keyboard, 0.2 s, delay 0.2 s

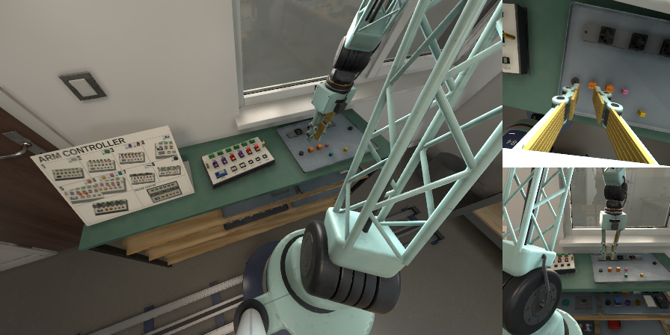R 295 556 572, -4 100 -1, 92 4 40, 32. Base. Camera 1495, 0 82 58, 100 0 0

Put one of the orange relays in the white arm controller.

> f11
